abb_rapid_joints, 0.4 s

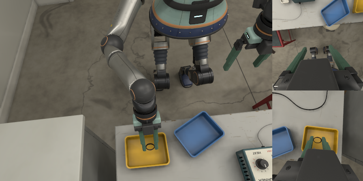R joints 66 32 -45 70 -133 83 -159, 656 -276 74, 49 1 -87, 3 -100 0, 30. L joints 118 9 -98 68 117 -98 58, 473 30 231, 0 0 -100, 0 -100 0, 80. Torso joints 199. Camera 767 -278 700, -47 -4 -88, 9 99 -9
T_ROB_R: MoveAbsJ [65.9,31.8,-45.1,70.5,-132.9,83.1,-158.5], vmax, fine, tool0;
T_ROB_R: g_MoveTo 29.7;
T_ROB_L: MoveAbsJ [118.2,9.4,-97.9,67.8,117.0,-97.8,58.3], vmax, fine, tool0;
T_ROB_L: g_MoveTo 80.0;
Set_torso [198.7];

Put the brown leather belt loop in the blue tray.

T_ROB_R: MoveAbsJ [67.1,24.6,-48.0,78.0,-137.5,90.4,-146.7], vmax, fine, tool0;
T_ROB_R: g_MoveTo 24.0;
T_ROB_L: MoveAbsJ [118.2,9.4,-97.9,67.9,116.9,-97.7,58.3], vmax, fine, tool0;
